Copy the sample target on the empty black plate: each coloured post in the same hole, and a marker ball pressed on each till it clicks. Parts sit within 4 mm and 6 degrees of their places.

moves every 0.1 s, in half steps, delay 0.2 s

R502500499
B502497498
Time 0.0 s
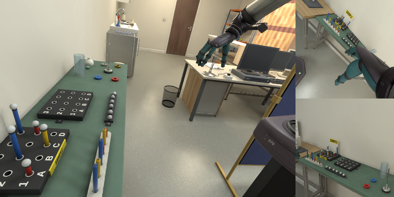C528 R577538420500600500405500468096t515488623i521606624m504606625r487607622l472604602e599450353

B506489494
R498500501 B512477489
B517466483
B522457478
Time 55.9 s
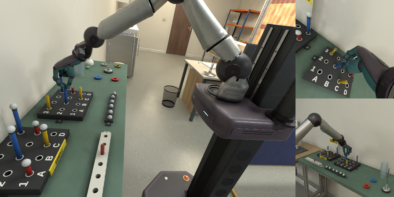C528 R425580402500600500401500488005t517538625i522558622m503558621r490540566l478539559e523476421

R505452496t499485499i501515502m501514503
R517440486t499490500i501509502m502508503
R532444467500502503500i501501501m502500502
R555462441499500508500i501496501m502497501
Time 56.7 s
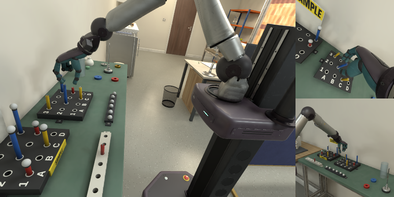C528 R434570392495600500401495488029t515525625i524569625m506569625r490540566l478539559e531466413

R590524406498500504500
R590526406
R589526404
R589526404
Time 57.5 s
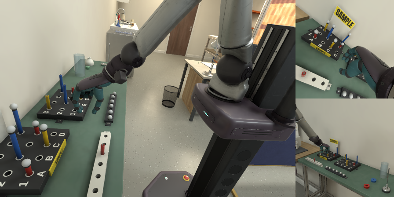C528 R463579359490600499401490489030t515525625i523569625m506569625r490540566l478539559e543457369

R580546412502500485500
R564554431
R546560452502500493500
R526556475500500497500
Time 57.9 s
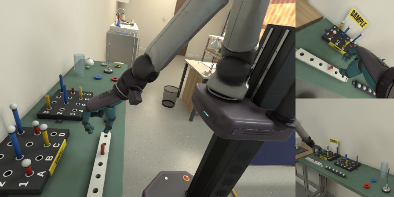C528 R476585344498600500401498489030t515525625i523569625m506569625r490540566l478539559e550459353

R512546489
R506528498
hold
hold
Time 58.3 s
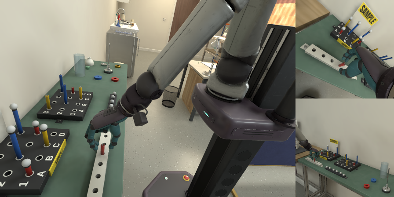C528 R480594339500600500401500489030t515525625i523569625m506569625r490540566l478539559e550464343

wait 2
Rt500508500i499497501m498497501
Ri499494499m498494498
Rt500509500i499494499m499494498
Rt501510499i500494499m499494498
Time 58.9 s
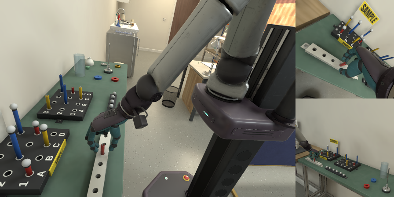C528 R481595339500600500401500489024t515528625i523568626m505567626r490540566l478539559e549466343

Rt502510498i500494498m500494497
Rt502510498i499494498m500494497
Rt501508498i499494498m500494497
Rt500511496i499494498m500494497
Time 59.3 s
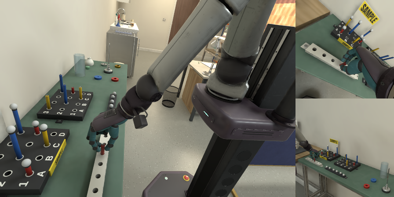C528 R481595339500600500401500489007t516538624i522560624m504560623r490540566l478539559e549466343

Rt499512496
Rt499512496
Rt498513495
Rt498513495m501494497
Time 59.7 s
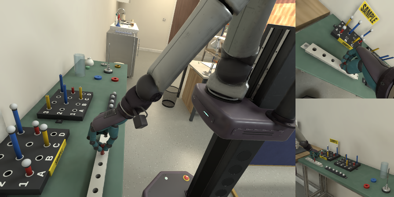C528 R481595339500600500401500489002t518541624i522558623m504559622r490540566l478539559e549466343

Rt498514494m501495497
hold
R500488503
R498468504
